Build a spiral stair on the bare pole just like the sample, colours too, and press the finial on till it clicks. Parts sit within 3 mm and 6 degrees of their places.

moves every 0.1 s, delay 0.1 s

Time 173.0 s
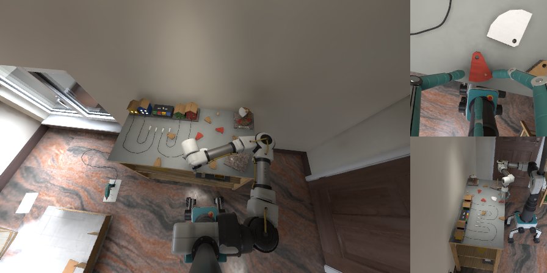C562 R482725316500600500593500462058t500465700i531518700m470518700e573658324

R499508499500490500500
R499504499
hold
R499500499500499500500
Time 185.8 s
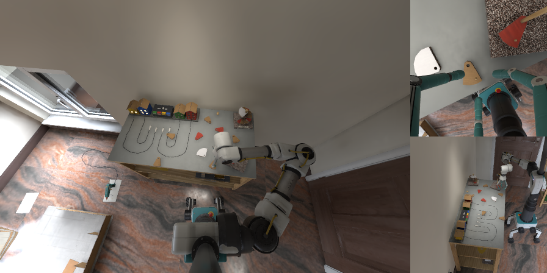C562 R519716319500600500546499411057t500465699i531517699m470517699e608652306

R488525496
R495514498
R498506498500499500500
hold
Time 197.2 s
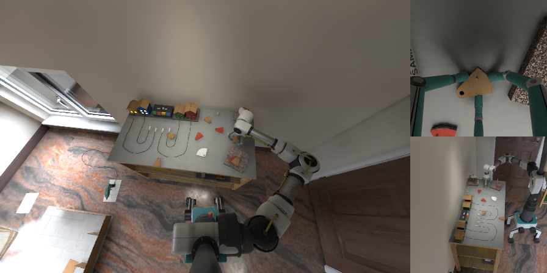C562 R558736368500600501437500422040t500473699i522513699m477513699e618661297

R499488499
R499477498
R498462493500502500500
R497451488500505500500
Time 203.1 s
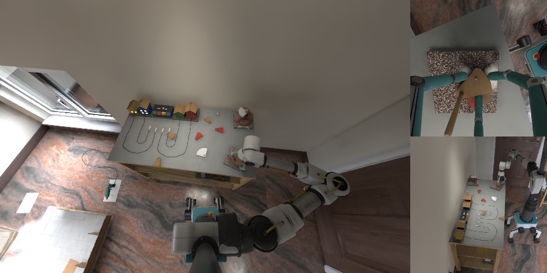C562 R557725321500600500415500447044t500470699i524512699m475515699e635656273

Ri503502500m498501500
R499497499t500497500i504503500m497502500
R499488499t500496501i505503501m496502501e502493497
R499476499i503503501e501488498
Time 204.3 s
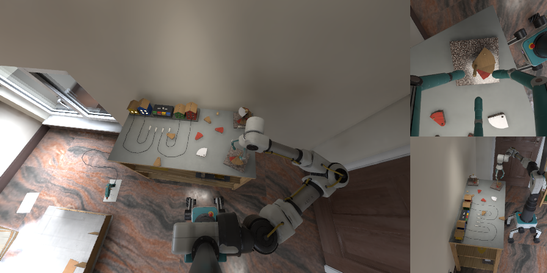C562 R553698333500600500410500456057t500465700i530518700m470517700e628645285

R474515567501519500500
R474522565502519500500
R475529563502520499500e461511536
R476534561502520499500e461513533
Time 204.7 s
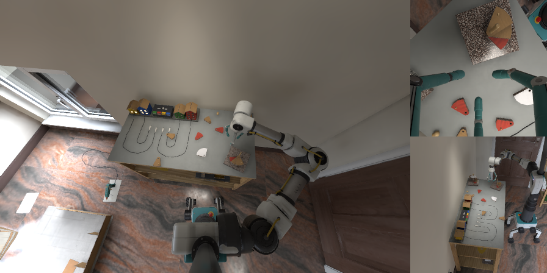C562 R544702356500600499402499478057t500465700i530518700m470517700e614646300

R477537559502519500500e460515531
R478538557502518500500e459518528
R480536551502517500500e460517524
R483532542502515500500
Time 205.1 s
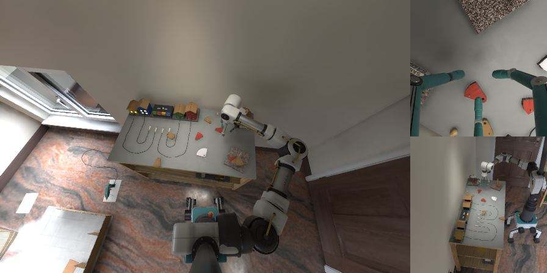C562 R536714377500600499400500501057t500465700i530518700m470517700e599650312

R488527528502510500500
R493521516
R498513507
hold
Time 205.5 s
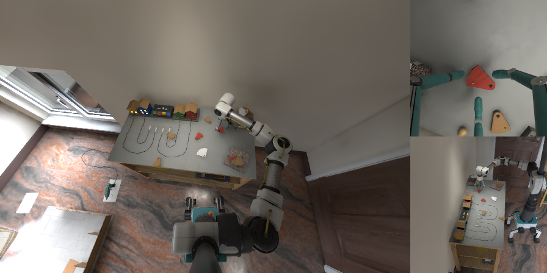C562 R532725390500600499401500515057t500465700i530518700m470517700e589655317

hold
hold
R499506499
R499512499
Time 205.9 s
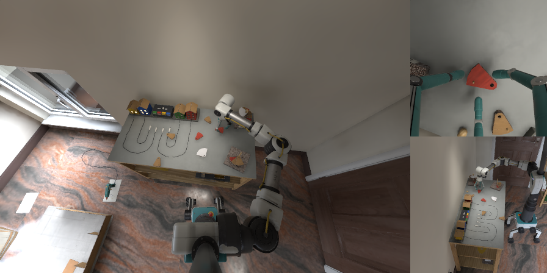C562 R532727391500600500401500515057t500465700i530518700m470517700e589656318

R499518500
R499518500t500503500i498498500m503498500
R498515500t500509500i493495500m505497500
R499511500t500505500i496497500m505497500
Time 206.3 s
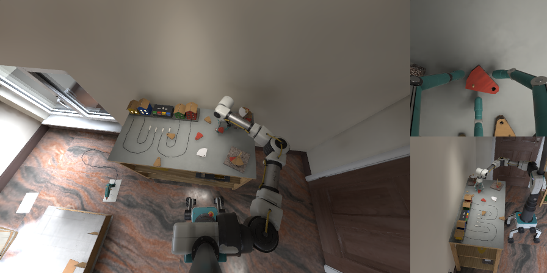C562 R532732391500600500401500515056t500466700i530517700m470517700e589658318

R499507500t500505500i495498500m505497500
Rt500501500i498500500m502499500
R499500499t500506498i493496498m506497498
Rt500510497i488493496m511494496
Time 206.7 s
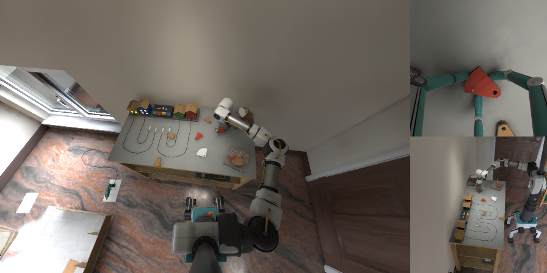C562 R531736391500600500401500515043t500472700i524514700m476514700e588660318

Rt500511497i485491495m514492495
Ri486492496
hold
R499497499
R499488499
R500476496500501500500
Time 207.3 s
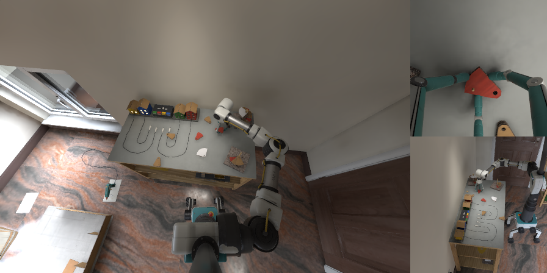C562 R531736391500600500401500515040t500475699i523513699m477513699e588660318

R506464486500505500500e514482495
R512458473500509500500
R520455459500513500500
R524455450499516500500
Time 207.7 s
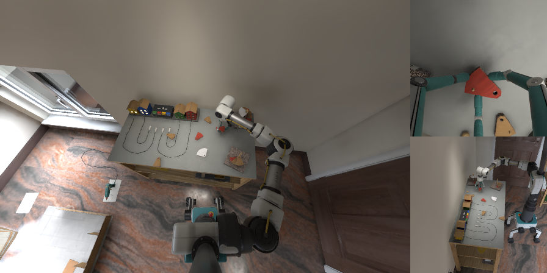C562 R533726387500600501402500520040t500475699i523513699m477513699e593655315

R527456445499518500500
R527456443499519500500i486493496m513494497e542482468
R528460441499519500500e542482464
R529463438499519500500
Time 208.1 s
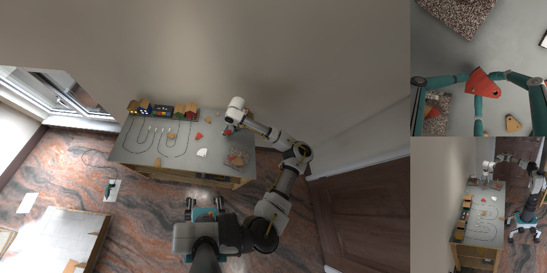C562 R542710369500600501408499540040t500475699i523513699m477513699e609649305

R531472436498519500500
R532478434498519500500
R532486433498519500500
R532492433499519500500
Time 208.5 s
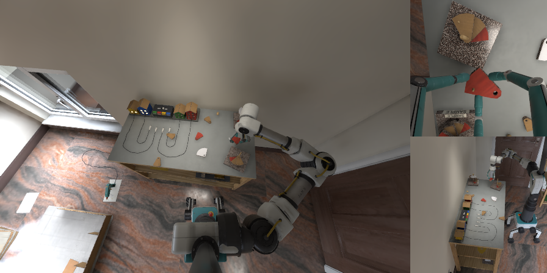C562 R553700348500600501420499560040t500475699i523514699m477513699e623645291

R529497439498517500500
R524499447498515500500m514493496
R517501461498511500500
R511502474499507500500
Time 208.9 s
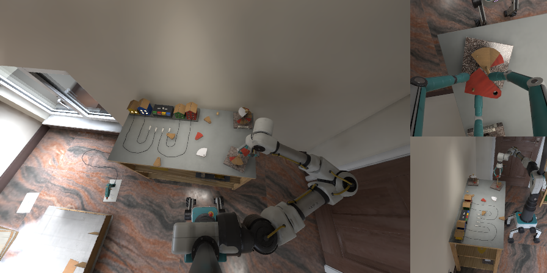C562 R563698327500600501434499575040t500475699i523514699m477513699e635646273

R506502486
hold
hold
hold
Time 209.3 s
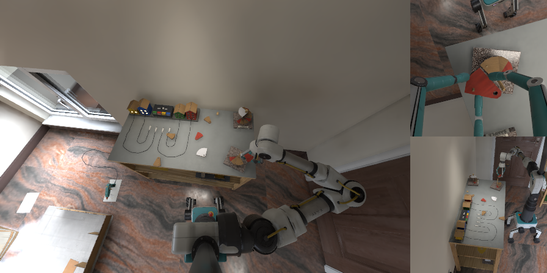C562 R567699320499600501439499579040t500475699i523514699m477513699e638646266

R493499502
R488499505500499499500
R486500507500498499500e495495512
R488500506e496495509
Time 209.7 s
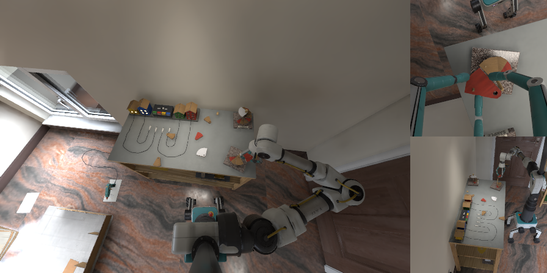C562 R565699321500600500439500579040t500475699i523514699m477513699e637646268

R492500503e498498504
R496501501
R498503500i485493496m515494496
R499503499
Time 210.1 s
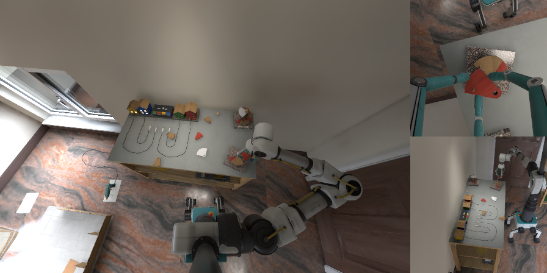C562 R562700323500600500438500578040t500475699i523514699m477513699e635645271

R499504498
R499504499
R499503499
hold
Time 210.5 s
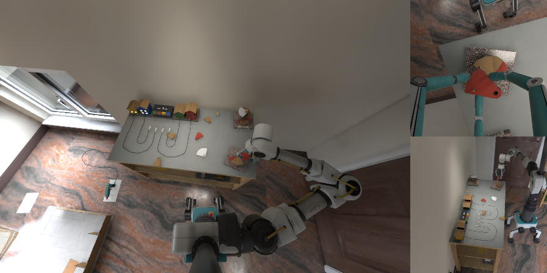C562 R562702323500600500437500578039t500475699i523514699m477514699e636645271

hold
hold
R499510498
R499522498500499500500
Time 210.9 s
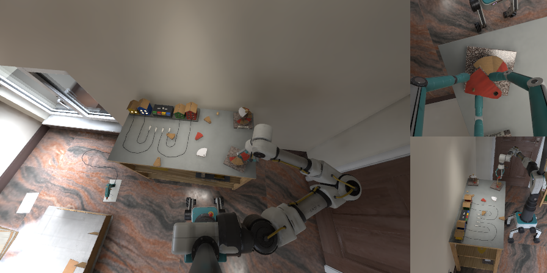C562 R562702323500600500437500578039t500476698i523514699m477514699e636646271

R499534498
R499537499t500507499m514494496
R499531499
R499523499
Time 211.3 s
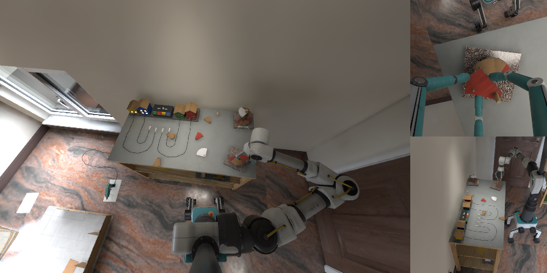C562 R562712323500600500437500578039t500476699i523514699m477514699e636649270

R499514499m515493496
R499510498
R499507499
R499507499
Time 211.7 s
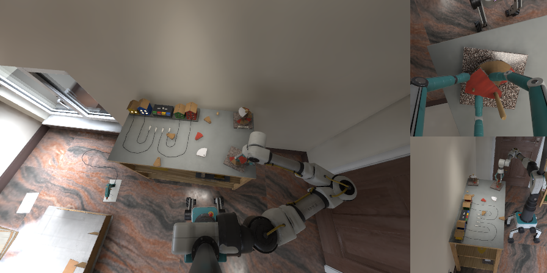C562 R562719323500600500437500578040t500476699i523514699m477514699e636652269

R499507498500501500500
R499506498500502500500
R499504498500502500500
Rm515494496
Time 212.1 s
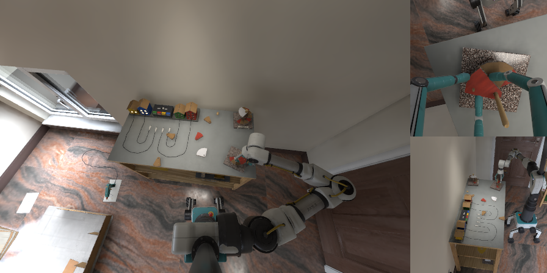C562 R562722323500600500438500578040t500476699i523514699m477514699e637653269

hold
hold
R499498499
R499497499t500505498i489494497m511496497
Rt500502499i496498499m504499499
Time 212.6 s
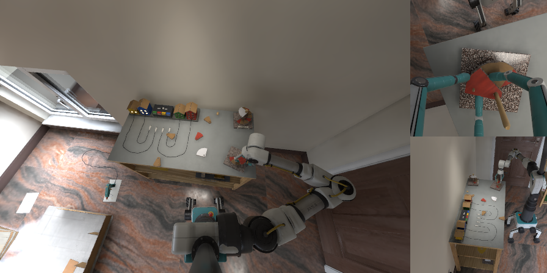C562 R562722323500600500439500579040t500476699i523514699m477514699e637653269

Rt500499500i501500500m499500500
Ri501501500m499500500
Rt500498500i501501500m499501500
Rt500497500i502501500m498501500
Rt500494500i504501500m497502500
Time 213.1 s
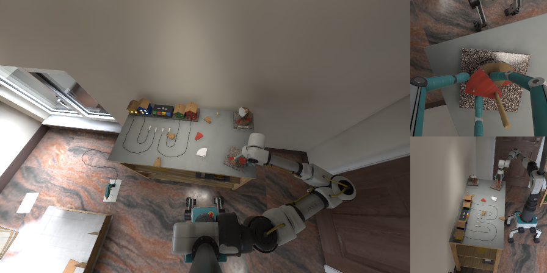C562 R562722323500600500438500579044t500474699i525516699m475515699e637653269

hold
Ri502500500m499500500
hold
R499497499t500497500i502501500m498501500
R499488499
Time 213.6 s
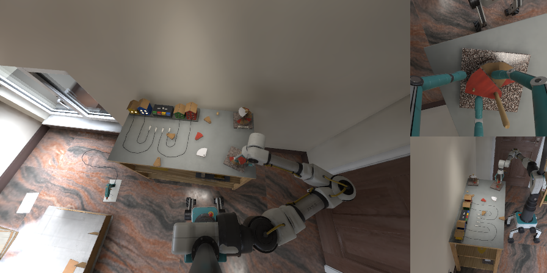C562 R562722323500600500438500579052t500468699i528517699m472517699e637653269

R499476499m498501500
R499459499
R496448499500501500500e497481504
R483446499500503500500e493479514
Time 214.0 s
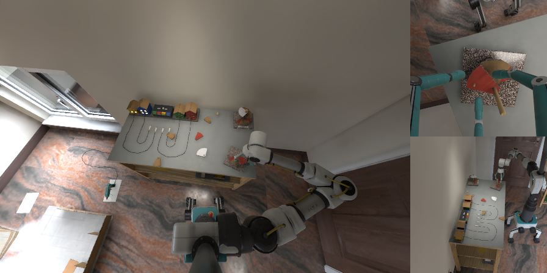C562 R562715323500600500438500579057t500465699i530518699m470518699e636651269

R467454499500505500500e484478528
R447471499500507500500e475480542
R434486500500509500500e464485553
R426498499499510500500e458489557
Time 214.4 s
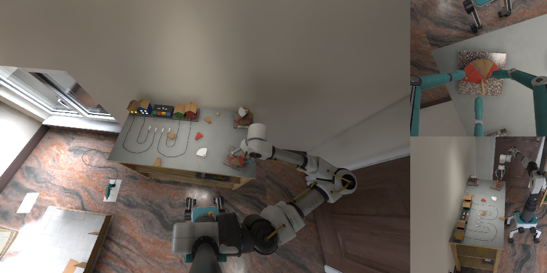C562 R553699323500600501443499582057t500465699i530518699m470518699e631643279

R424504499499510500500e453491556
R424508498500510500500
R425510498501511501500
R425513498501511501500
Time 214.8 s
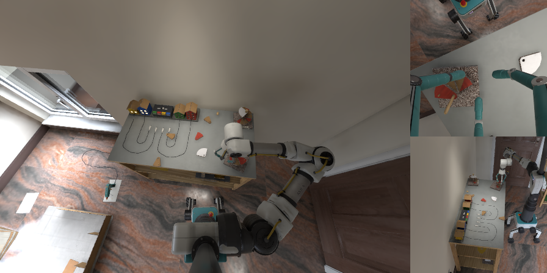C562 R527700323501600500453501588057t500465699i530518699m470518699e614638300

R426515499500511501500
R426515499500510501500
R426515499500511501500e435503531
R426514499501511501500e434502526
